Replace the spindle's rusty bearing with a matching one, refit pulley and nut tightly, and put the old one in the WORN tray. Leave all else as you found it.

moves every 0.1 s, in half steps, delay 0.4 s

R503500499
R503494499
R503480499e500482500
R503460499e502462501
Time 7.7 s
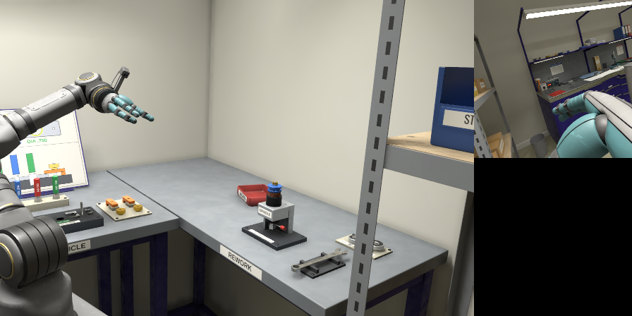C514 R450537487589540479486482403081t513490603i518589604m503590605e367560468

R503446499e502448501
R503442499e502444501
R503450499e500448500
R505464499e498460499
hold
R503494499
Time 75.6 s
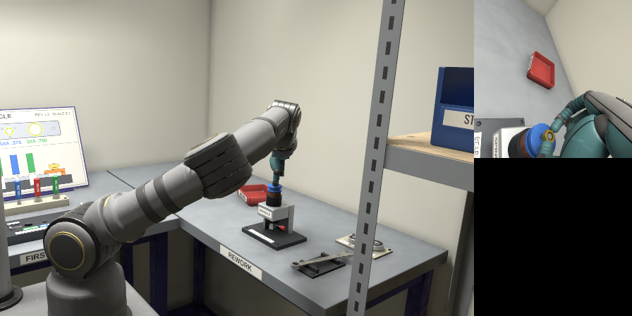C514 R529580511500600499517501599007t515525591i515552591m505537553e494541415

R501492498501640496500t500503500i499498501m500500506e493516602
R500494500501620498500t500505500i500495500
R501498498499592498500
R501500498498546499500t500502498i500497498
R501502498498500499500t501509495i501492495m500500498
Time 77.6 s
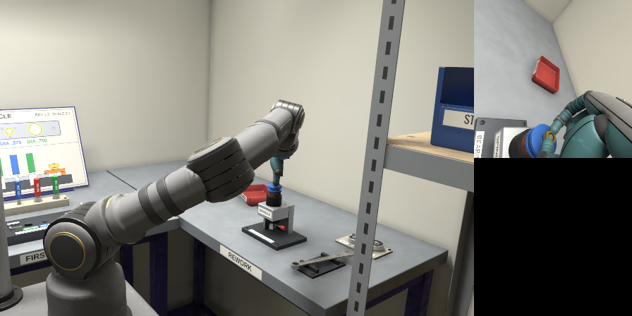C514 R529580512500600499498501600003t515527591i515549591m506537554e498548417

R501498496500600500500t500498500i500502500
R499498496500626500500t500497500i500502500
R499500496502638501500t499497500i499503500e419382463
R497502495502640501500i499503500
R499504496502642501500t500499500
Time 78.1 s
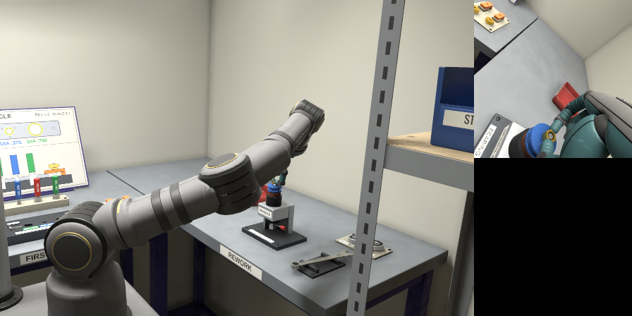C514 R529580512500600499471501596004t515526591i516550591m506537554e500553423

R499500498502642501500m500500504e402414577
R501496498502642499500t500501500m500500505
R501492498503644497500i500501501m500500505e465488596
R501492498501640496500t500503500i500498501m500500505e495518601
R500494500499620496500t500505500i500496501
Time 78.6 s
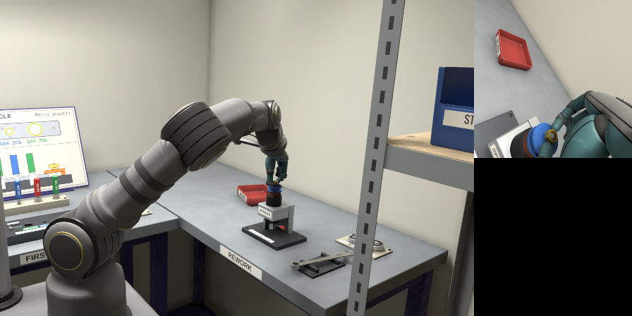C514 R528581511499600498563502578009t514523590i515554591m506536554e484530417

R500498500499592498500i500495500
R498500499498546499500t500501499i500498499
R501502498498500499500t501506496i501495496m500500499
R504502499499444502500t502512493i502490493m500500497
R504500501499400502500t502513494i502490494e488466421
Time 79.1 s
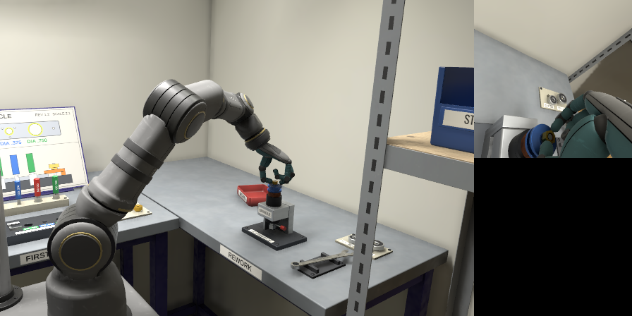C514 R529580511500600501599501488007t515525591i515553592m506536561e476526437

R504500501499372502500t502514494i502489495m500500497
R504500501500360500500m500500497e513492400
R503502503500358500500t501513494
R503502505502356501500t501511494i502491495m500500497e582562407
R503500505502356501500t501510495
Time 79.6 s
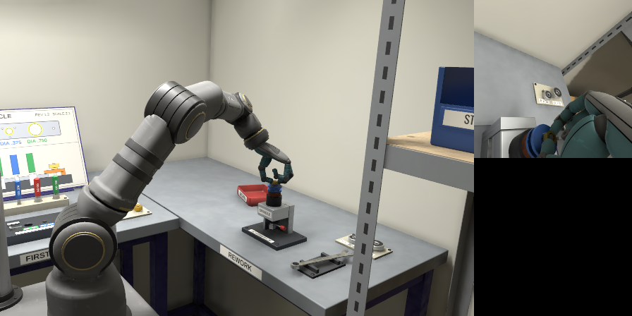C514 R528580511500600500600500495003t515527590i515549590m506536560e476526436

R503498505504356501500t500509496i501492496m500500497
R501498504504358501500i501493496
R501498504504360501500t500508496m500501498e578620546
R499500504504378501500i501494497
R499502504504406501500t500505498i500496498
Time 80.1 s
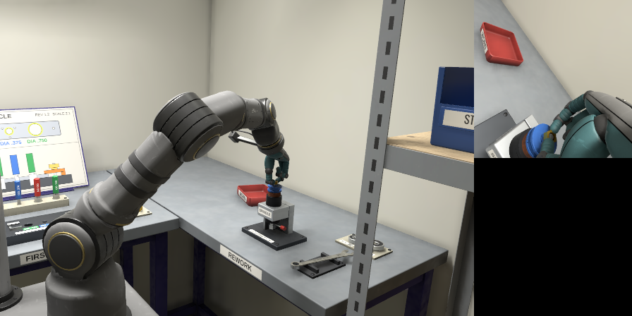C514 R529580511499600498557502582003t515528590i516549591m506536555e486532417

R500502500502452501500t500502499i500499499
R501502498502498501500t500499500i500501500m500499501
R501500496500554500500i500502500e490474449
R501498496500600500500t500498500i500502500
R499498496500628500500t500497500i500503500
